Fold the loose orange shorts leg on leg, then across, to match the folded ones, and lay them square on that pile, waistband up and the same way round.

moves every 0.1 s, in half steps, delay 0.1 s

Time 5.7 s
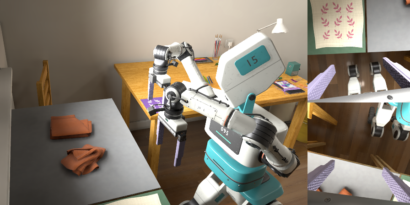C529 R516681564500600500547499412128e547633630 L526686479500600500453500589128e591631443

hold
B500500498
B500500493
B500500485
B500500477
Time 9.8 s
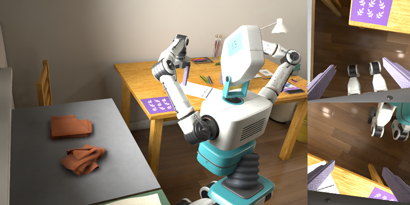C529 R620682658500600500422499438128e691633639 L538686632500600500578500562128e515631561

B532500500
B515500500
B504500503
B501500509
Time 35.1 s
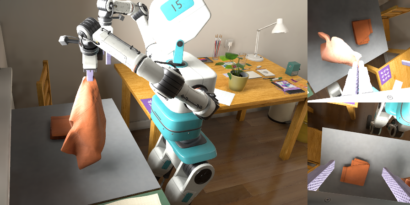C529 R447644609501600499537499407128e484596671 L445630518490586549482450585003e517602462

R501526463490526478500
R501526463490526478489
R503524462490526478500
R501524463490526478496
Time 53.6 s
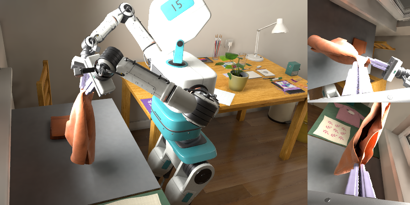C529 R432662539502564423411465469004e467594652 L447633497460571558450430551003e542613441

R490468494508504515500e520478491 L504514476510482500500
R488468495506504517500e520478491 L502512477508482500500
R489468497506504517500e521480493 L504512476509482502500
R491468496506504515500e520480491 L505514478511482501500
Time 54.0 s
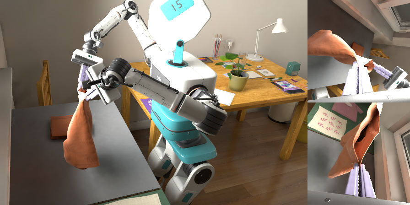C529 R430655538492567427415457470004e471589651 L448636491452566557444426538003e549617438

R493468496506504517500e522480488 L505514478511482501500
R491470496508504517500e522480488 L504514476508482500500
R491472496508502515500e514486490 L505512478508484500500
R493482498e507494496 L503506487506490500500
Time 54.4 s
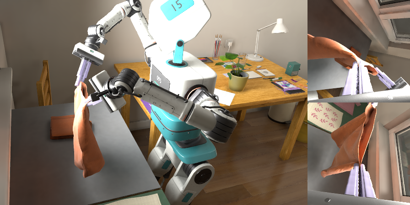C529 R428648537481570431420448469004e476585648 L449640486444562555440424525003e556621435

R498492500e502500501 L500504494
Re501502504
hold
hold
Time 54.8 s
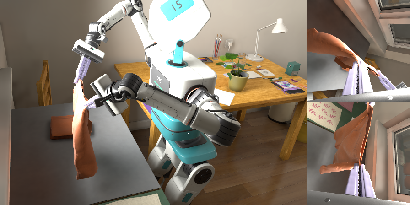C529 R428646537479570432422446469004e477584648 L449641485441560554440423520003e559623435

hold
hold
hold
hold
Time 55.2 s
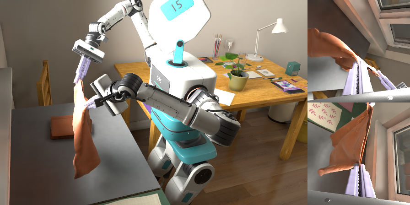C529 R428646537479570432422446469004e477584648 L449641485441560554440423520003e559623435

hold
hold
hold
R500500500500502502500
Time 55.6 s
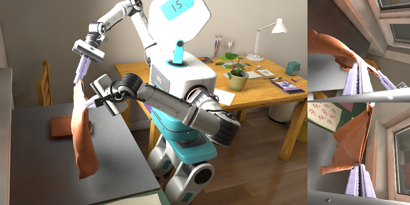C529 R428646537479570432422446469004e477584648 L449641485441560554440423520003e559623435

hold
hold
hold
hold
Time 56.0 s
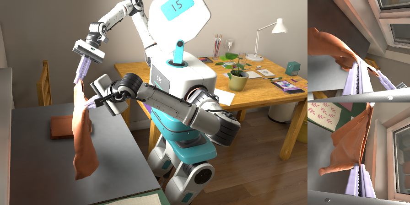C529 R428646537478570432422446469004e477583647 L449641485441560554440423520003e559623435

hold
hold
hold
hold
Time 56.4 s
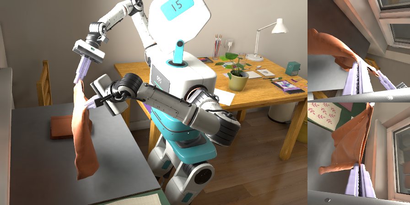C529 R428646537478570432422446469004e477583647 L449641485441560554440423520003e559623435

hold
hold
hold
hold
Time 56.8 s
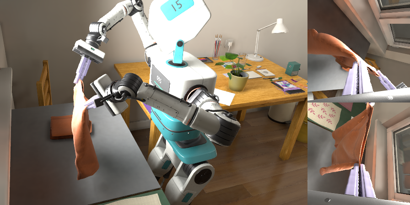C529 R428646537478570432422446469004e477583647 L449641485441560554440423520003e559623435

hold
hold
hold
hold
